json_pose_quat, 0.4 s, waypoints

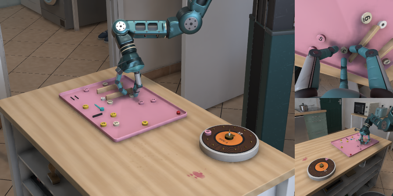R 455 42 30, 0 0 -100, 39 -92 0, 35, tips 0 -25 153, 23 13 153, -22 13 153. Base. Camera 684 1746 860, -15 -88 -45, -98 18 -2
{"arm": {"position": [0.455, 0.042, 0.030], "rotation": [0.000, -0.980, -0.199, -0.001], "gripper": 0.035, "thumb": [0.000, -0.025, 0.153], "index": [0.023, 0.013, 0.153], "middle": [-0.022, 0.013, 0.153]}, "base": [0.000, 0.000, 0.000]}

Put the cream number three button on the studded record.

{"arm": {"position": [0.454, 0.042, 0.014], "rotation": [0.000, -0.980, -0.198, -0.001], "gripper": 0.020, "thumb": [0.000, -0.018, 0.153], "index": [0.015, 0.009, 0.153], "middle": [-0.016, 0.009, 0.153]}}
